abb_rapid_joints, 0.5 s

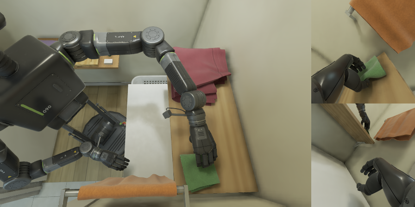R joints 5 28 -62 100 -82 -48 106, 403 -45 91, 76 19 -62, 60 15 79, 35, tips 15 22 124, 21 71 125, 4 72 125, -13 73 122, -28 74 109. L joints 93 41 -93 72 122 -25 -39, 671 143 402, 42 -30 -85, -54 67 -51, 36, tips 15 -21 124, 21 -72 126, 4 -72 125, -12 -73 122, -28 -75 110. Torso joints 387. Base. Camera 538 25 987, -20 33 -92, 83 56 3
T_ROB_R: MoveAbsJ [5.3,28.5,-62.4,100.3,-82.2,-47.5,105.8], vmax, fine, tool0;
T_ROB_R: g_MoveTo 34.6;
T_ROB_R: Set_thumb [14.7,22.1,124.3];
T_ROB_R: Set_index [21.3,71.5,125.5];
T_ROB_R: Set_middle [4.0,71.9,125.3];
T_ROB_R: Set_ring [-12.8,72.6,121.7];
T_ROB_R: Set_little [-27.5,74.5,109.5];
T_ROB_L: MoveAbsJ [93.0,40.5,-93.4,71.7,122.0,-25.0,-39.4], vmax, fine, tool0;
T_ROB_L: g_MoveTo 35.9;
T_ROB_L: Set_thumb [15.0,-21.4,124.3];
T_ROB_L: Set_index [21.1,-72.3,125.6];
T_ROB_L: Set_middle [4.0,-72.2,125.2];
T_ROB_L: Set_ring [-12.4,-72.9,121.6];
T_ROB_L: Set_little [-27.6,-74.6,109.6];
Set_torso [387.2];
Set_base [0.0,0.0,0.0];

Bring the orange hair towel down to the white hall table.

T_ROB_R: g_MoveTo 34.7;
T_ROB_R: Set_thumb [14.8,21.9,124.3];
T_ROB_R: Set_index [21.3,71.3,125.4];
T_ROB_R: Set_middle [4.1,72.0,125.3];
T_ROB_R: Set_ring [-12.8,72.7,121.7];
T_ROB_R: Set_little [-27.5,74.6,109.5];
T_ROB_L: MoveAbsJ [97.7,42.9,-95.7,75.2,119.0,-25.2,-33.1], vmax, fine, tool0;
T_ROB_L: g_MoveTo 58.4;
T_ROB_L: Set_thumb [14.8,-11.9,124.3];
T_ROB_L: Set_index [21.1,-82.1,125.6];
T_ROB_L: Set_middle [4.0,-82.3,125.3];
T_ROB_L: Set_ring [-12.4,-82.8,121.7];
T_ROB_L: Set_little [-27.5,-85.3,109.7];
Set_base [-0.1,0.0,0.0];
